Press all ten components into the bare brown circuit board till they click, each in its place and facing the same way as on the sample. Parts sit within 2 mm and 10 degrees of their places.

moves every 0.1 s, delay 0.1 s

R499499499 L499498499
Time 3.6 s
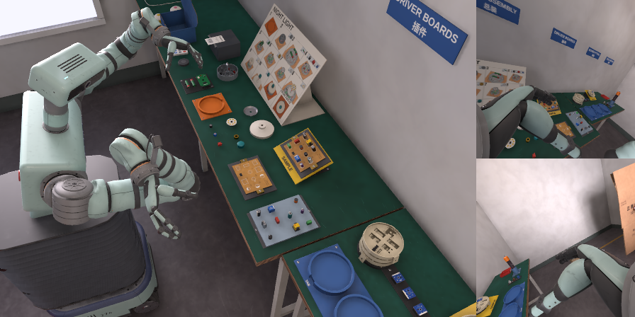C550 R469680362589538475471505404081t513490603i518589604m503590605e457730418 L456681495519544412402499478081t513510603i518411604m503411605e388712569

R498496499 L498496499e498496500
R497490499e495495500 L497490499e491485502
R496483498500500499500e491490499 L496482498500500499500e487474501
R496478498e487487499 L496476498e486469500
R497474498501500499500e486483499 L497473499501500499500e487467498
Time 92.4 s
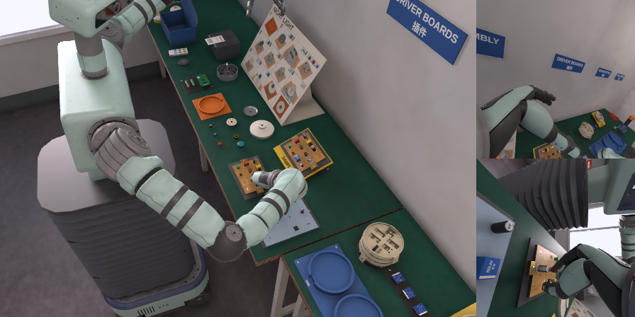C550 R517752438514583554407492537012t512522604i513557606m506537562e490696354 L517642504519545413402499478081t513510603i518411604m503411605e431660572

R491493464498521499500
R491498453498528500500
R492500456499527500500
R493501465499521500500
R496501479499513500500
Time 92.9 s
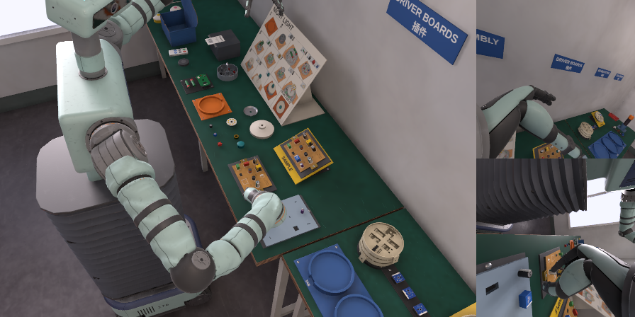C550 R513750416536584540431495573012t512522604i513557606m506537562e474687333 L516641503519545413402499479081t513510603i518411604m503411605e431660572

R498501493500505500500
R499500499
R499500500500500500500e502498501
hold
hold
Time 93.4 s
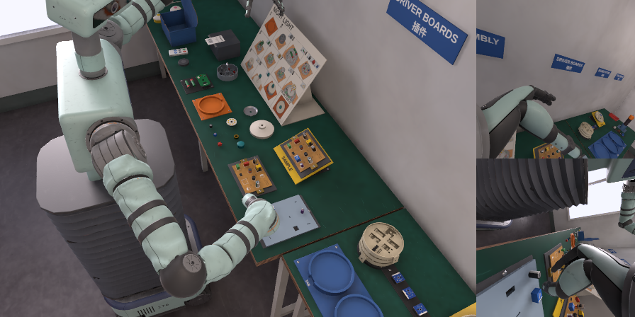C550 R513751413539585537437495578012t512522604i513557606m506537562e470683329 L516641503519545413402499479081t513510603i518411604m503411605e431660572

R499504500
R499509500
R498511500
R498511500
R499509500
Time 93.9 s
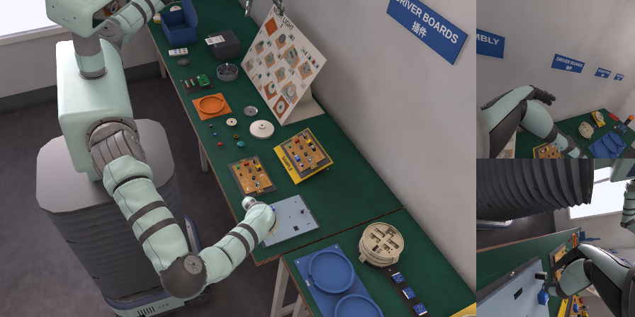C550 R513755412539585537437495578012t512522604i513557606m506537562e470686330 L516641503519545413402499479081t513510603i518411604m503411605e431660572

R499505501
R499501500
hold
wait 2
Rt500505500i500494500
hold
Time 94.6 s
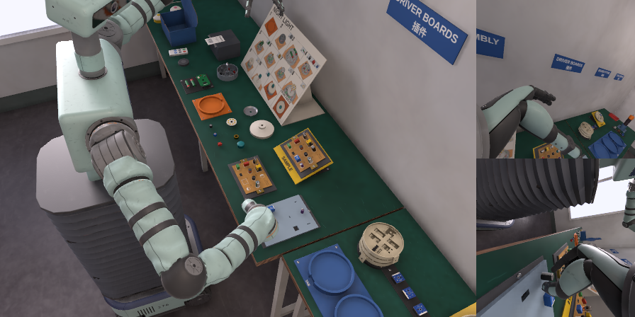C550 R513758412539585537437495578012t512522604i513557606m506537562e470688331 L516641503519545413402499479081t513510603i518411604m503411605e431660572

Rt500505500i500494500
Rt500504500i501494500
Rt500504500i501494500
Rt500501500i500497499
Rt501504499i501495498
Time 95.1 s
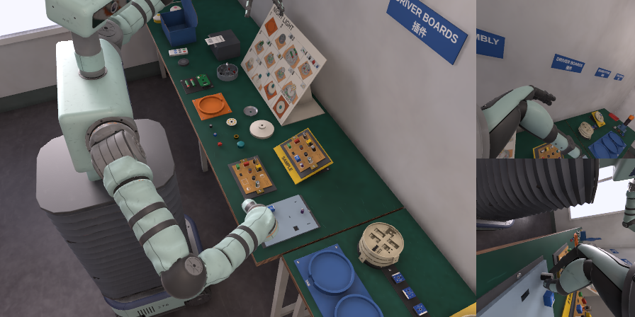C550 R513758412539585537437495578004t512527605i513550606m506537562e470688331 L516641503519545413402499479081t513510603i518411604m503411605e431660572

Rt501508497i501491496m500500497
Rt501511496i502489496
hold
R499496500t501511497m500500497
R499492500
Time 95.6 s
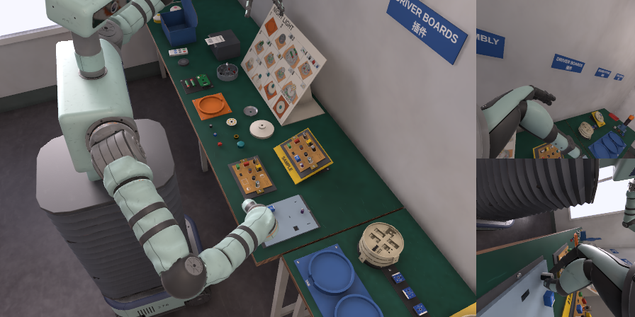C550 R513758412539585537437495578002t513528604i513549605m506537559e470688331 L516642503519545413402499479081t513510603i518411604m503411605e431660572

R499486500m500500497
R499481501
R499481504500504500500
R499485509500510500500m500500498
R500490513500515500500
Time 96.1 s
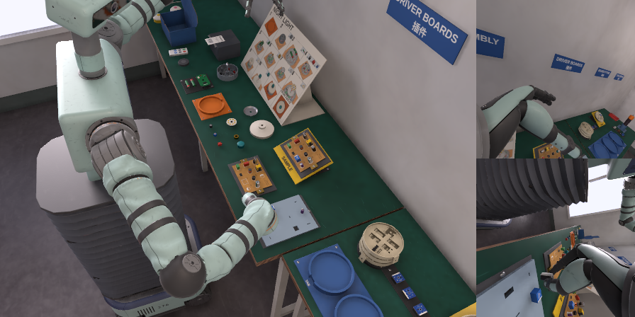C550 R513750414541585534441495581002t513528604i514549605m506537556e470683329 L516641503519545413402499479081t513510603i518411604m503411605e431660572

R500495515500517500500e512486505
R500498516500517500500m500500498
R499498516500516500500
R498498518500516500500
R498499525500523500500e484561506
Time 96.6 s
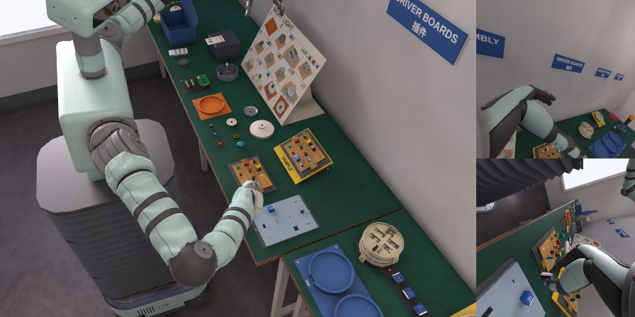C550 R514749422549585520468496595002t513528604i514549605m506537554e475677332 L516642503519545413402499479081t513510603i518411604m503411605e431660572

R502499531500534499500
R506498533500543499500
R507497536500545499500
R506497538500545498500
R505498538500544498500
